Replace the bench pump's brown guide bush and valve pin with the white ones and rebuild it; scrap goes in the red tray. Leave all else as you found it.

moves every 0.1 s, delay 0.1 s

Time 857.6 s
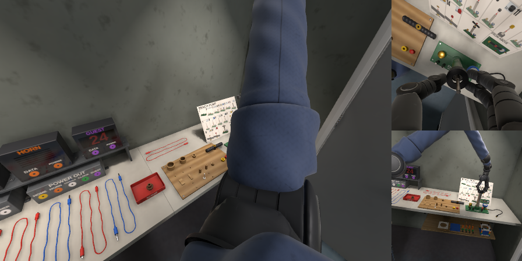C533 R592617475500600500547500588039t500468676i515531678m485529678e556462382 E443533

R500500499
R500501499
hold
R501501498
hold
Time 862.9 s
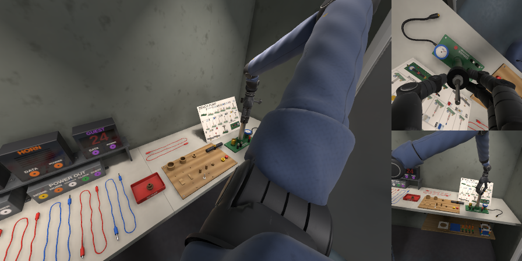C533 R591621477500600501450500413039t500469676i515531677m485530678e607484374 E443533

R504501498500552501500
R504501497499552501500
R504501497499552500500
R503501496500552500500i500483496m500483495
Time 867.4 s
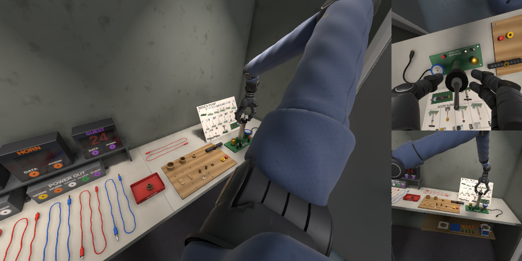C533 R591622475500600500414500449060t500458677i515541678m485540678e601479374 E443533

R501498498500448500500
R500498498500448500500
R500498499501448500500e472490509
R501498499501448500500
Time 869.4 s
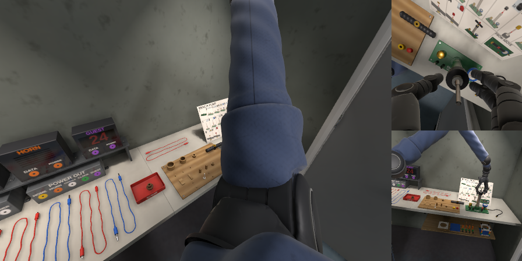C533 R592621475501600500536500593060t500458677i515541678m485540678e540469390 E443533

R501498498500497501500
hold
R500499499
hold
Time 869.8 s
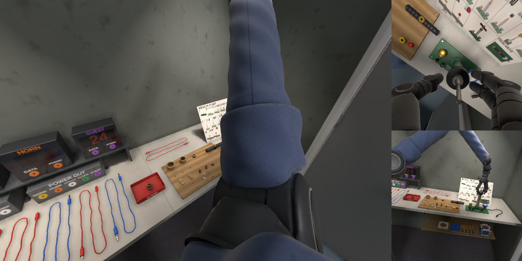C533 R592621475500600500533500594060t500458677i515541678m485540678e540469390 E443533

Rt500503500i500498500m500498500
Rt500505500i500495500m500495500
Rt500505500
Rt500505500i500495500m500495500
Rt500506500i500495500m500495500
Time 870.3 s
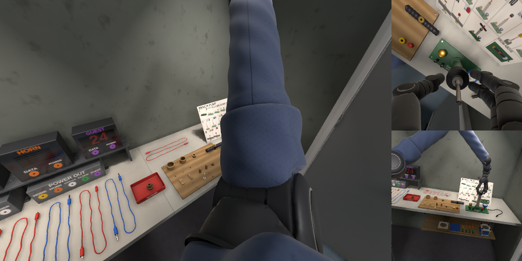C533 R592621475500600500533500594051t500463677i515537678m485536678e541469390 E443533

Rt500506500i500495500
Rt500506500i500495500m500496500
Rt500500499i500495500m500496500
Ri500501500m500496500
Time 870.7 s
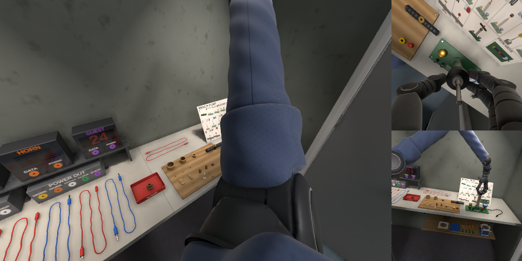C533 R592621475500600500533500594044t500466677i515533678m485531678e541469390 E443533

Rt500505499i500498500m500499500
Rt500514497i500493498m500495499
Rt500521494i500487496m500489497
R500498498500501500500t500522493i500484496m500486496
R500498499500510500500
R500498499500521500500m500486496
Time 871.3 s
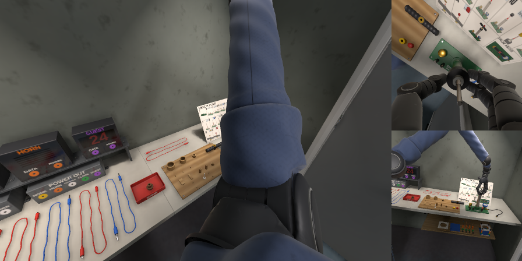C533 R592621475500600500539500592040t500469676i515532678m485530678e542469390 E443533

R500498499500534500500
R500498500500545500500
R500498500500550500500
R500498500500551500500
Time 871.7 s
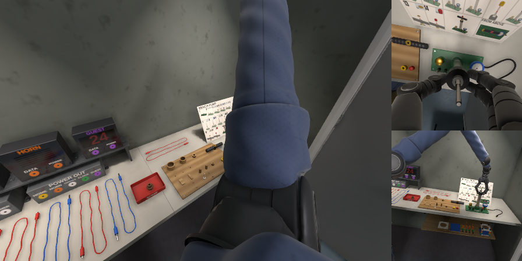C533 R591621475500600500585500552040t500469677i515532678m485530678e551466386 E443533

R500498500500552500500
R500498501500552500500
R500497501501551500500
R501497501501551500500
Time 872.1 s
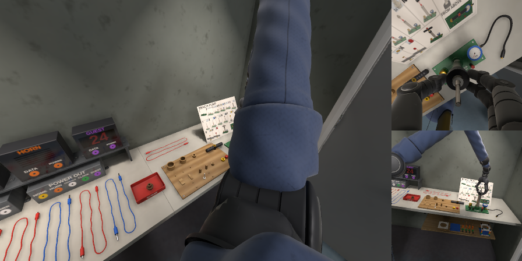C533 R591622476500600500597500477040t500469677i515531678m485530678e564465382 E443533

R501498501500551501500
R502498501500551501500
R502497501500551500500
R502497500500551500500
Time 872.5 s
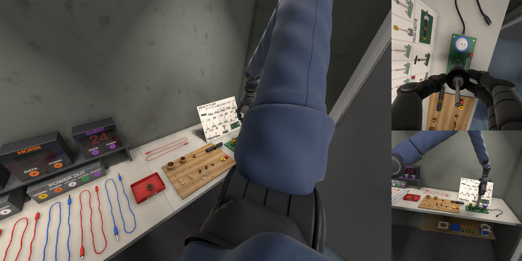C533 R590622476500600500554500416040t500469676i515532678m485530678e577467379 E443533

R503497500500552500500
R503497500500552500500e526517501
R503497499501551500500
R503498499501551500500
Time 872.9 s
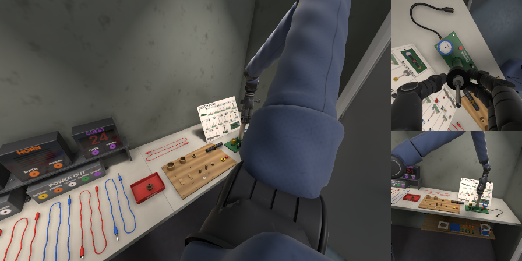C533 R591622476500600500479500402040t500469676i515532678m485530678e590472376 E443533

R503497498500551500500
R503498498500551500500
R503498498500551500500
R503497497500552500500
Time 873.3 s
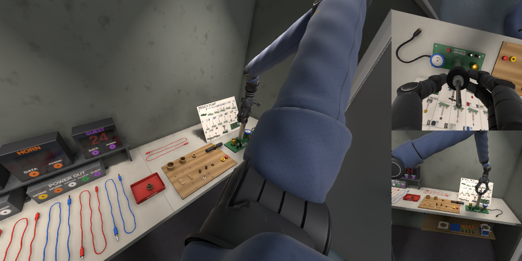C533 R591622476500600500417500445040t500469676i515532678m485530678e601480375 E443533

R503498497500552500500
R502498496500551500500e517523502
R501498496500551500500i500483495m500485496
R501498496500551500500
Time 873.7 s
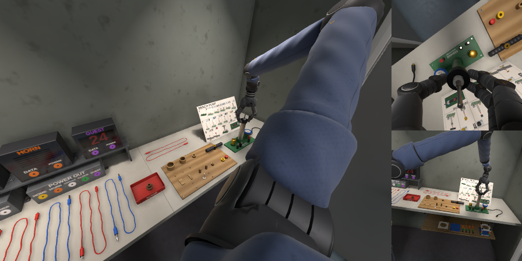C533 R591622476500600500402500519040t500470676i515532678m485531678e610488373 E443533

R501498496500551500500
R501498496500551500500
R500498497500551500500
R499498497499551500500
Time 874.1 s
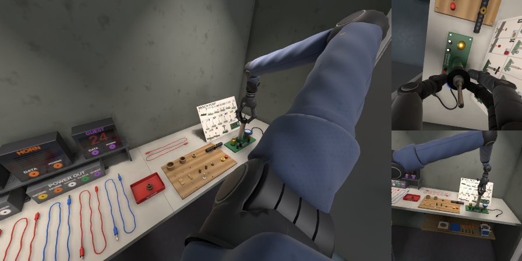C533 R591622475500600501444499583040t500470676i515533678m485531678e618497372 E443533

R499498497499551501500
R499498498500550501500
R499498498500549500500
R499498498500548500500e503517506
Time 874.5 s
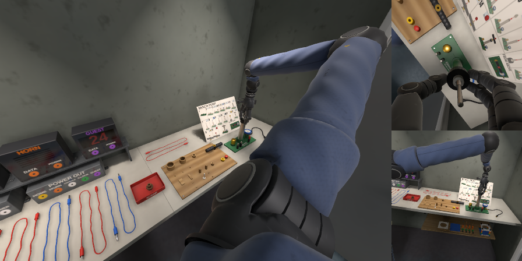C533 R590622475500600500517500599040t500470676i515532678m485531678e623506372 E443533

R499498499500542500500e497505506
R500498499500534500500e494499506
R500498499500521500500
hold
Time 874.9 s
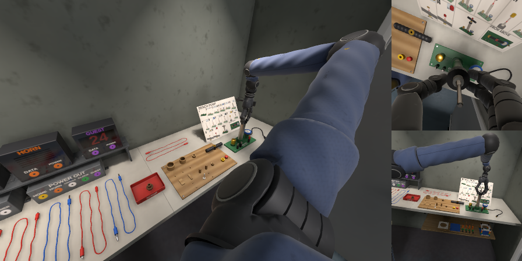C533 R590623475500600500563500578040t500469676i515532678m485531678e623506373 E443533

hold
Rt500517495i500485496m500487496
Rt500508498i500493499m500494499
Rt500499500i500501500m500501500
Rt500499500i500502500m500502500
Rt500498500i500503500m500503500
Rt500497500i500504500m500504500
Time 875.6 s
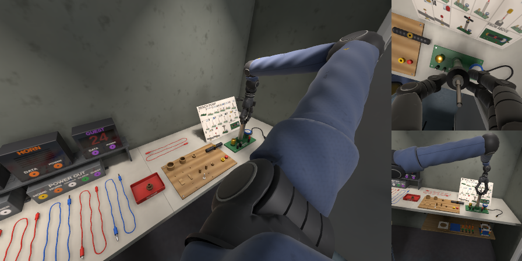C533 R590623475500600500564500577044t500467677i515534678m485532678e623506373 E443533

Rt500491500i500508500m500508500
Rt500490500i500505500
Rt500494500
Ri500501500
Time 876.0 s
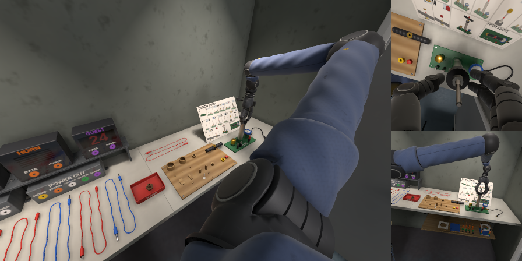C533 R590623475500600500563500577059t500458677i515540678m485539678e623506373 E443533

hold
R500499498500492500500
R500499499500480500500
R500498499500467500500
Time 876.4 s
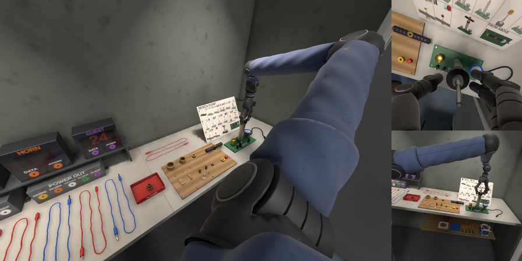C533 R590623475500600500556500583060t500458677i515540678m485540678e622505373 E443533

R500497498500457500500
R500497498501452500500
R500498499501450500500
R500498499500450499500e483484506
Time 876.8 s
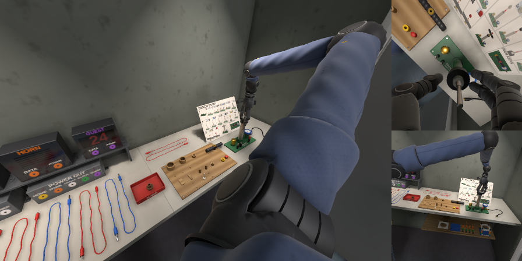C533 R590623475500600500493500600060t500458677i515540678m485540678e618498373 E443533

R500498499500449499500
R500498499500449500500
R500498498500449500500
R501498498500449500500e480484506
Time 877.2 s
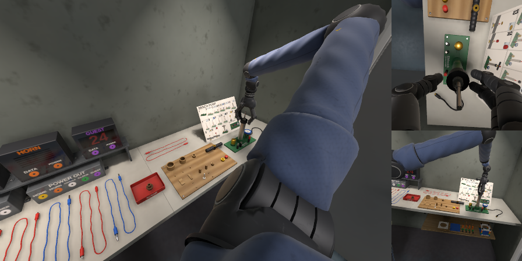C533 R590623475500600500425500566060t500458677i515540678m485540678e611489373 E443533

R501498498500449500500
R500498499501449500500
R500497499501449500500
R501498498500449500500
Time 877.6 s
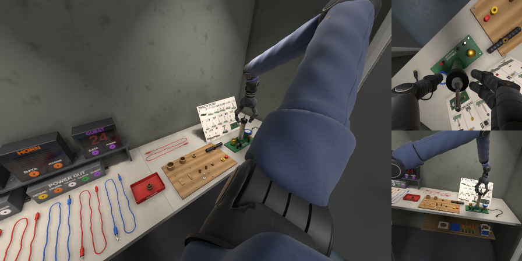C533 R590623475500600500400500493060t500458677i515540678m485540678e602480374 E443533

R501498498500449500500e474487509
R500498499501449500500
R500497499501450500500
R501498498501450500500
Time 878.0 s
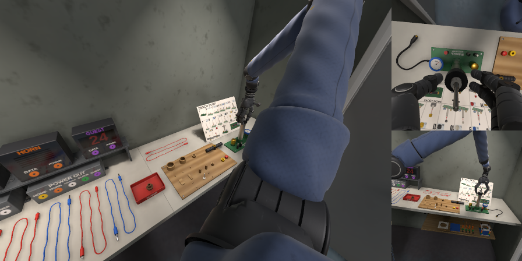C533 R591622475500600500434500425060t500458677i515540678m485540678e590472376 E443533

R501498499501449500500
R500498498500449500500
R501498498500449499500
R500499499501450500500
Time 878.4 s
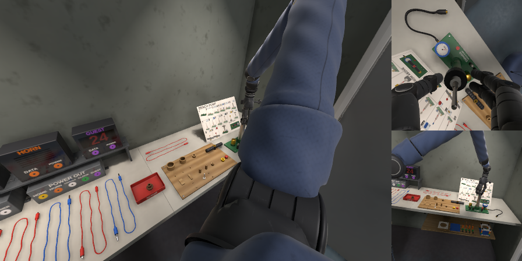C533 R591622475500600499507499400060t500458677i515540678m485540678e578467379 E443533

R500498499501450500500e472500512
R501498498501449500500
R500498498500449500500
R501498498500449500500
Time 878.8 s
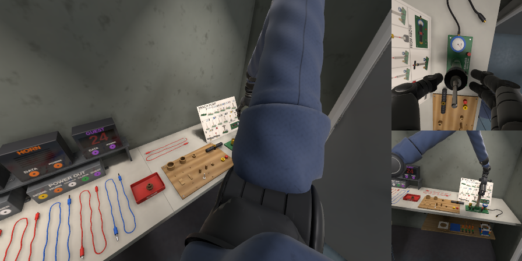C533 R591622475500600500575500434060t500458677i515540678m485540678e564465382 E443533

R501498499500449500500
R501498499501450500500
R500498499501450500500
R501499498500449500500
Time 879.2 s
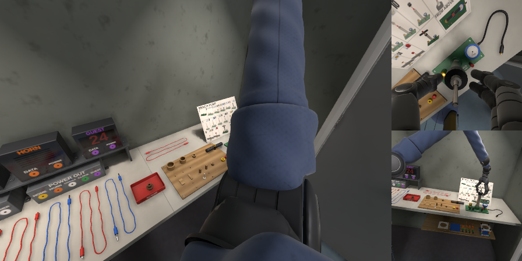C533 R591622475500600500600500506060t500458677i515540678m485540678e551466386 E443533

R501499498500449500500
R501498498500449500500
R500498498500450500500
R501498498500456500500
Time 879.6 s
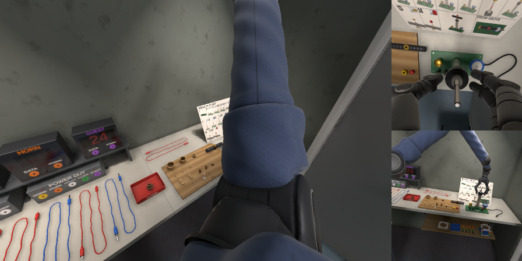C533 R592622475500600500566500575060t500458677i515540678m485540678e539470391 E443533

R501499498500465500500
R501498499500478500500e493514511
R500498499500491501500
hold
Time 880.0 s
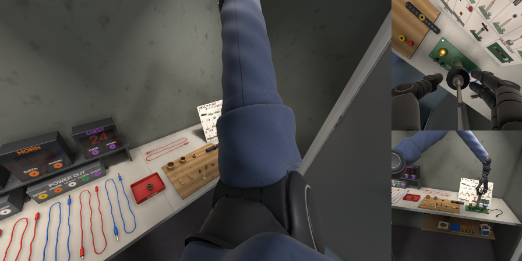C533 R592622475501600500527500596060t500458677i515540678m485540678e534473394 E443533

hold
Rt500501500i500499500m500499500
Rt500505500i500495500m500495500
hold
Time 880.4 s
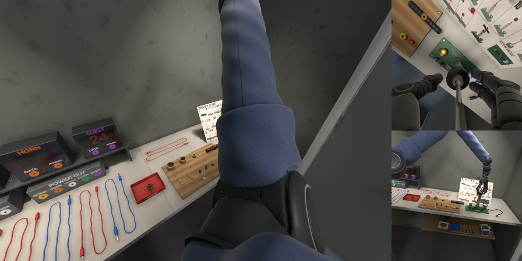C533 R592622475500600500527500596060t500458677i515540678m485540678e534473394 E443533

Rt500505500i500495500m500495500
Rt500506500i500495500m500495500
Rt500506500i500495500m500495500
Rt500506500i500495500m500495500
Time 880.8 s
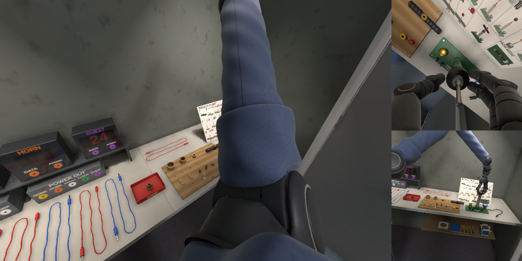C533 R592622475500600500527500596047t500465677i515534678m485534678e534473394 E443533

Rt500506500i500499500m500495500
Rt500501500m500495500
Rt500508497i500493498m500495498
Rt500521492i500483495m500485495
Rt500526490i500479494m500482494
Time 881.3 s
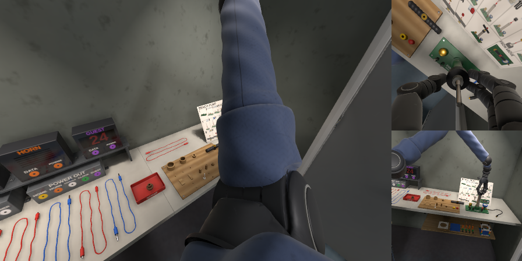C533 R592622475500600500527500596040t500469676i515532678m485530678e534473394 E443533

Rt500526490m500482494
R500498499500508500500t500528489i500477493m500479494
R500497499500519500500t500531487i500475492m500477492
R500497499500532500500t500533486i500474491m500476492
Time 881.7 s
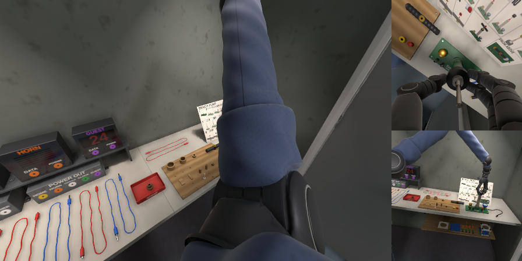C533 R592622475500600500540500592038t500469676i515531678m485529677e536472393 E443533

R500498499500544500500
R500497500500550500500
R500497500500551500500
R500497500500551500500
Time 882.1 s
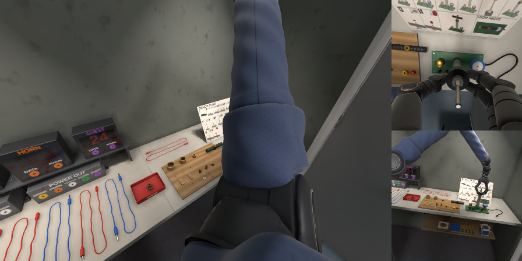C533 R591622475500600500590500543038t500469676i515531677m485529677e547467388 E443533

R500497501500552500500
R501497501501552500500
R501497501501552500500
R502497501500552500500
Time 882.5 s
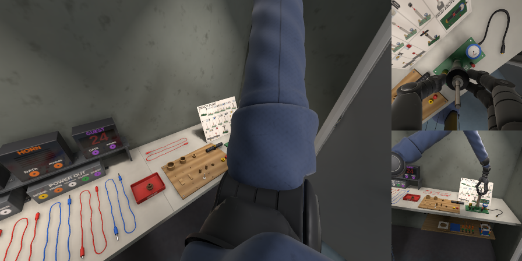C533 R591623476500600500594500466038t500469676i515531677m485529677e561465384 E443533

R502497501500552500500
R503497501501552500500e529510497
R503497501501552500500
R503497500500552500500
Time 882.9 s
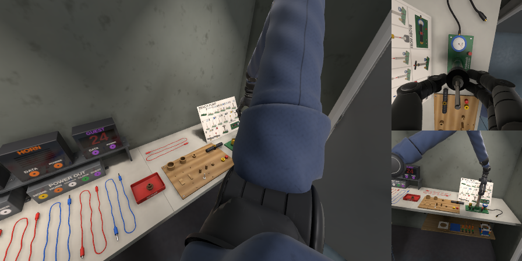C533 R591623476500600500542500409038t500469676i515531677m485529677e573467380 E443533

R504497500500551500500
R504497499501551500500
R504497499501552500500
R504497498500552500500
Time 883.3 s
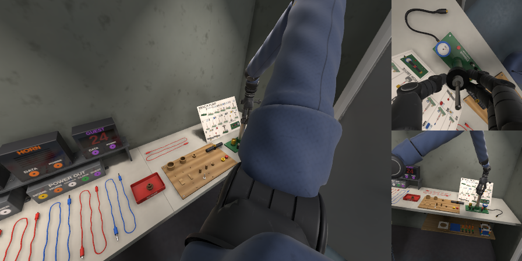C533 R591623476500600500466500406038t500470676i515531677m485529677e587471377 E443533

R504497498500552500500
R504497497500552500500e524520500
R504497497500552500500e522520501
R503497496500552500500
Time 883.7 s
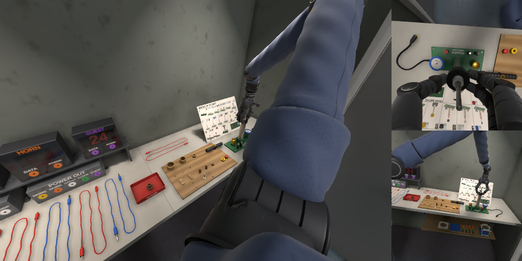C533 R591623476499600500409499458038t500470676i515531677m485529677e599478375 E443533

R503497496500551500500
R502497496500552500500
R502497496500552500500
R501497496500551500500
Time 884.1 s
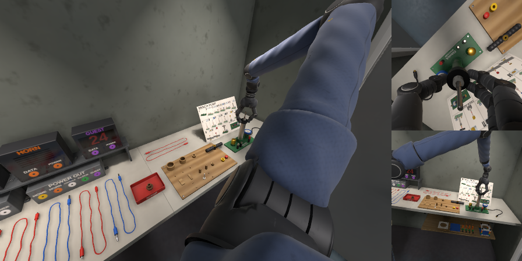C533 R591623476499600501406499534038t500470676i515532677m485530678e610487373 E443533

R501497496499552500500e513524505
R500497496499552500500e511523505
R500497496500552500500e512524505
R500497497500551500500e511524505
